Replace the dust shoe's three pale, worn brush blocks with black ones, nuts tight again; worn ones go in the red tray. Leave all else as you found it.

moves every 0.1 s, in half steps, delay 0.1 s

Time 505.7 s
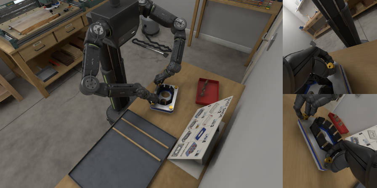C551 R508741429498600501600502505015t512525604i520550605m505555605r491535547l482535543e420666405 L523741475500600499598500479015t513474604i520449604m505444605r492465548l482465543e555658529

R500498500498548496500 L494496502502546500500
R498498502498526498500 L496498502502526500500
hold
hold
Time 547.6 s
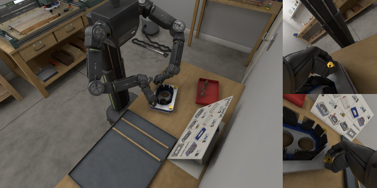C551 R507742428500600500562500421015t509525604i521552605m504554605r492534548l482534544e422686420 L522742474500600500597500477014t518473604i520447605m504446605r492467549l482467544e553661529

hold
Rt508518494i497491497m500491496 Lt492477490
Rt503506499i499497499m500497499l500499500
R498498500500498500500t500499500i500501500m500501500r500499501l500499501 Lt491477490r499499499l500499499
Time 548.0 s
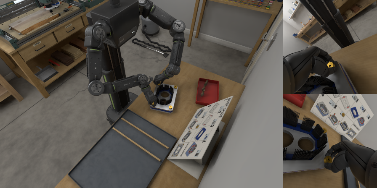C551 R507742428500600500562500421016t510525604i522552605m504554605r492535547l482535543e422686420 L522742474500600500597500477014t517473604i520447605m504446605r492466548l482466543e553661529

R498492500500494500500t500499500i500501500m500501500
R498486500500486500500t500499500i500502500m500502500
R498478500500474500500t500498500i499502500m500502500
R498474500500458500500t501495500i499505500m500505500r500500501l500500501
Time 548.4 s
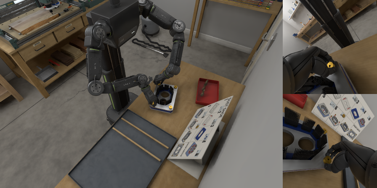C551 R507740428499600500566500425021t509522604i522555605m504557605r492534548l482534544e421685419 L522742474500600500597499477014t516473604i520448605m504446605r491465547l482465542e553661529

R498476502500436500500t502495500i499505500m500503500r500500503 Lt491477490r500499500
R496482502500414500500t502497500m501502500r500499503l501498503
R496494502500400500500t502499500i499501500r500500505l501498503
R496504500502398498500 Lt490477490
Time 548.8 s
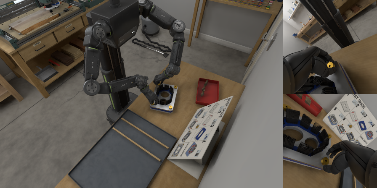C551 R507737428499600499590501456029t511518604i521560605m505560605r492533552l482533547e417677413 L522742474501600500597499477014t516473604i520448605m504445605r491464547l482465542e553661529

R498514498502424498500
R498520498r499500502l500500501
R498520500l500500502
R498516502t500502500i500497500m500497500r500500501l500500502
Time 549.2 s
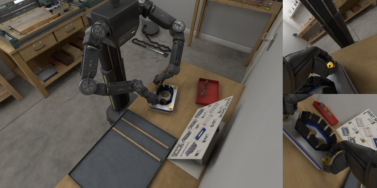C551 R507740428499600500599501487029t512518604i520560605m505560605r491534555l482532548e416672409 L522742475501600500597499477014t515474604i520448605m504445605r491464547l482465542e553661529

R498510502t500504500i500494500m500495500
R500506500500498500500m500495500
Rt500504501i500499500m500495500
R498502502500502500500m500500499
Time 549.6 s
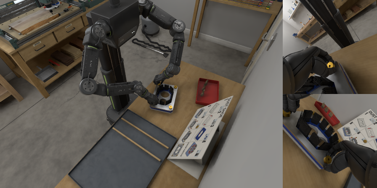C551 R507741428500600500599500488021t512522604i520556606m505555606r492534555l482532550e416673409 L522742475501600500597499477014t515473604i520448605m504445605r491464547l482465542e553661529

R498500502500514500500t500504500e502504502
R498500502500528500500t500506500m500501500
R498498502500546500500t501503499i500498499m500499500
R498500500500558500500t502511496i499493498m500494498r500500499
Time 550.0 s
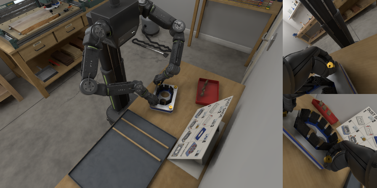C551 R507742428499600500597501477020t511524605i520557606m505557605r492534555l482532550e416674410 L522742475501600500597499477014t515474604i520448605m504445605r491464547l482465542e553661529

R500498500500566498500t503520493i498489497m499490496r500500497l500501498
R500498502498570498500t504525490i498486496m499488495l501500498
R500498502498572498500i498488496l501500498
R498498500498572500500t508524490r500500498l501500498 Li499510497
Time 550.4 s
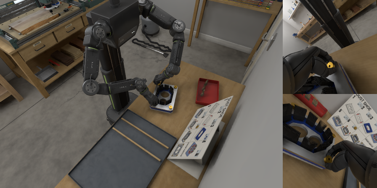C551 R507742428500600500583500445015t507526604i521553605m505555605r492534553l483533548e417681416 L522742475501600500597499477014t515473604i520448605m504445605r491464547l482465542e553661529

R498498498498562500500t511524490m500488495r500500498
R498498498498550500500r500500498l500500498e524528526
R498498500500532500500
Rt514524491r500500498l500500498 Li498507497
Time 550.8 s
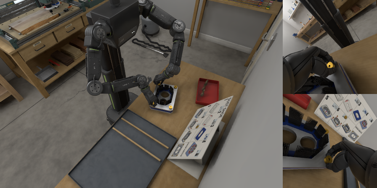C551 R507742428500600500564500424015t506527603i521553605m506555605r492534551l483533545e421687421 L522742475501600500597499477014t514473604i521450605m504445605r491464547l482465542e553661529

R498498500500508500500
hold
Rt515525490r499501498l500501499
hold
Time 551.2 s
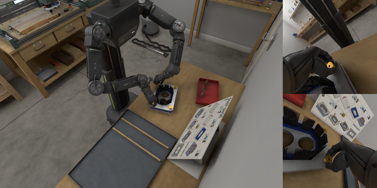C551 R507742428500600500562500422015t507526604i521553605m506555605r492534549l482533544e421687421 L522742475501600500597499477014t514473604i521449605m504444605r491464547l482465542e553660529

hold
Rt516525489i497489496r500501499l500501500
R498498498
hold
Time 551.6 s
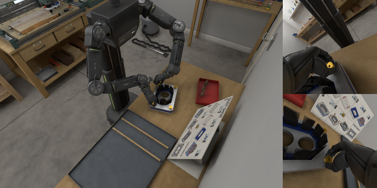C551 R507742428500600500562500422015t508526604i520553605m506555605r492535547l482534543e421687421 L522742475501600500597499477014t514473604i521449605m504445605r491464547l482465542e553660529

Rt516525489r500501499l500501499
hold
hold
Lt495488496i499504499m501506498
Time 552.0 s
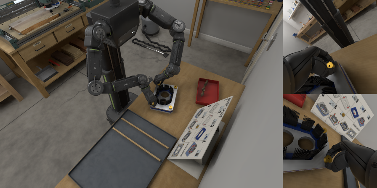C551 R507742428500600500562500422016t509526604i520554605m506555605r492536547l482535542e421687421 L522742475501600500597499477014t513473604i521449605m504444605r491464547l482465542e553660529

L496500500500500500500t500499500i500501500m500501500
L496494500500496500500t500501500i500499500m500499500
L498488500500488502500t499501500i500498500m500498500
L498480500500474502500t499501500i500498500m500498500
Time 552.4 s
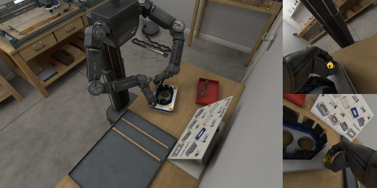C551 R507742428500600500562500422016t512525604i520554605m506553604r492536547l482535542e421687421 L522741474501600500598499479018t514476605i521447605m505443605r491464547l482465542e554660529

L498474500500458500500t499502500i500497500m500497500e521482534
L498476502500436500500t499506499i499494500m500496500r500500501l500502502e527480549
L500482502500416500500t499505499m500498500r500502505l500502504e529480563
L500494504500402500500t499503500m501500500r500501504l500501503e527484569
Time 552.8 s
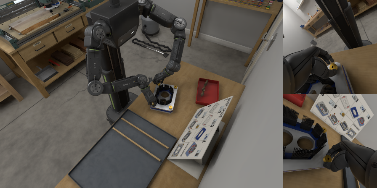C551 R507742428500600500562500422016t514525604i520555605m506553604r492536547l482535542e421687421 L521738474501600500600499507028t513481604i520442605m505439605r491465549l482467544e557658536

L500504502498400502500l501500505
L498514502498424502500r500500502
L498520502
L498522502498480502500r500500502
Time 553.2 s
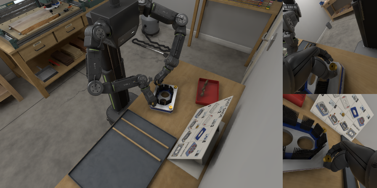C551 R507742428500600500562500422016t514525604i520555605m506553604r492536547l482535542e421687421 L521739474501600500587499549029t513482605i520440605m505440605r491465553l482467549e560657543

L500518502t500496500i500502500m500503500r500501503l500500501
L500512502t500494500i500504500m500505500
L498506502t500494500i500504500m500505500
L498502502t500495500i500504500m500503500
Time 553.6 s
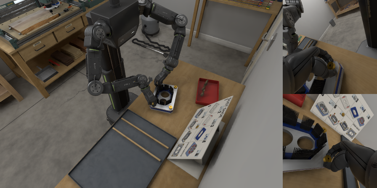C551 R507742428500600500562500422016t514525604i520555605m506553604r492536547l482535542e421687421 L521742474500600500585500552022t513478605i520444605m506443606r492466555l482467550e559658544

L498502502500502500500t500495500i500504501m500500499
L498502502500514500500i500505500
Rt509526489i498487496 L500502502500528500500t500492498i499502499m500504499
L500504502500546500500t501483494i499506497m499509497r500500498l500500498e489510472
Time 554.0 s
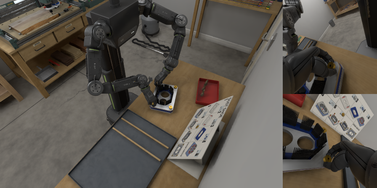C551 R507742428500600500562500422016t514525604i520555605m506553604r492536547l482535542e421687421 L521742474500600500588500548020t513477605i520445606m506443605r492466556l482467550e559659543

L500504502500560500500t502475490i498511496m499513496
L498502502500568500500t501475490i498513496m499513495r500500497
L498502502500572500500m500513495l501500498
L498502502500574500500r500500498
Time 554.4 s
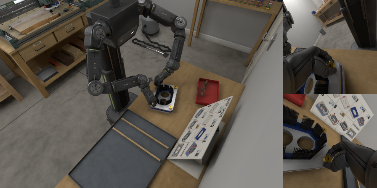C551 R507742428500600500562500422016t514525604i520555605m505553604r492536547l482535542e421687421 L521742474501600500598499517016t516474604i520446605m504446605r492466553l482467548e557660537

L498502504500572500500t498477491m501511496r500500498l501499498e477504442
L498502504500562500500t496477491r500500498l500500498
Rt508526490m499491496 L498502504500550500500t494477490r500500498l500500498
L498502502500532500500
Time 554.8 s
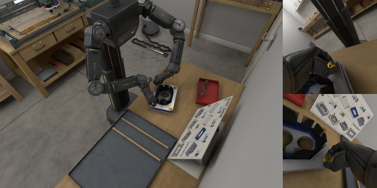C551 R507742428500600500562500422016t514525604i520555605m505553604r492536547l482535542e421687421 L521742474500600500599500484014t519474604i519447605m504447605r492467550l482466545e554661530

Lt492477490r500499498l500499498
hold
Lt490478490
hold
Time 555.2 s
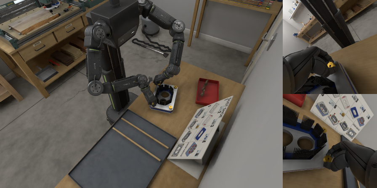C551 R507742428500600500562500422016t513525605i520555605m505553604r492536547l482535542e421687421 L521742474500600500597500477014t519473604i519447605m504447605r492466548l482466543e553661528

Lt489477490r500499499l500499499
Rt506520493i498490497m500493497 Lt495483494i500507497m500507497
Rt502507498i499497499m500498499 Lt497494498i500502499m500503499l500501500
Rt500499500i500501500m500501500 Lt500501500i500499500m500499500r500501501l500501501
Rt501499500i500501500m500501500 Li499499500m500499500
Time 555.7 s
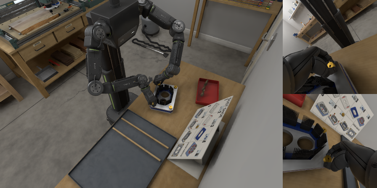C551 R507742428500600500562500421018t512524605i520555605m505554605r492536547l482535542e421687421 L521742474500600500597500477015t519475604i519447605m504447605r492465548l482466543e553661528

R500498502t501499500i500502500m500502500 L500498502t499502500i500498500m500498500
R500488502t501498500i500503500m500502500 L500488502t499502500i500497500m500497500
R500474502t501494500i500506500m500506500r500499501l500499501e506488488 L500474502t498507500i500494500m500494500r500500501l501500501
R502456504t501492499i500506500m500507500r500497503l501497502e525452452 L498458502t496508500i500494500m501493500r500500503l500500501
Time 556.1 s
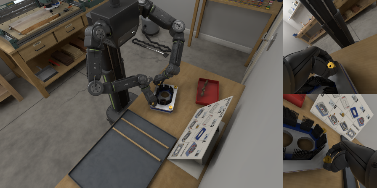C551 R507740428500600500562500421025t513520605i520559605m505557605r492536547l482535542e421687420 L521741474500600500597500476023t519478604i519443605m504443605r492466549l482466544e554660529

R502446506500498500500t500498499i500499500m500501500r500499505l500499503e554398411 L498448504t495503500i500498500m501498500r500501503l501501504
R492452498t500496500i500503500m500504501r500500504l500500504e550386409 L504454514500494500500t496505501i501494501m501495501r500501503l500501504
R478466488500496502500t500492500i500508500m500509501r500500502l500500504e523406432 L514464526500484500500t497510501i501490501m500490501r500500502
R464476483500492502500i500510500m500510500r500501503 L533474549500468500500m500491500r500500502
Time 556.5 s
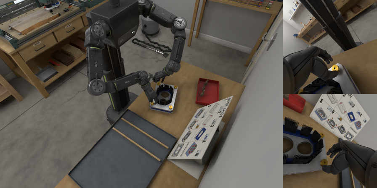C551 R507733428501600500563499422038t513514605i520564605m505564605r492534552l482534547e427673409 L522734475501600500598499479039t514486605i520435606m505435606r492467552l482467548e557656532

R456476483500486502500t500494500 L545474571500452500500r500500502l500500501e540472605
R448472481500482502500r500500503l500500501 L560470597500436502500i500498500l500500501e541466643
R440468475500478502500l500500501 L572466615500424502500r500499502l501500502e533458673
R431462469500474500500 L580464626500414502500e518454692
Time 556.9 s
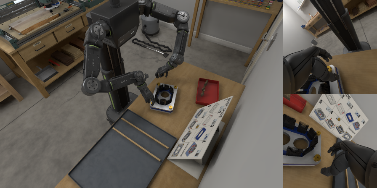C551 R500729424500600500569500428050t513508604i520571605m505570605r492534555l482533549e420665405 L530730488501600500600499508050t513492605i520430606m505430605r492467555l482467549e563651551

R423458465500470500500l501500501 L584462630500410502500
R417456464500470500500 L587460632500410500500
R415458464500468500500 L585460632500410500500
R419460466500470500500 L585460632500410500500
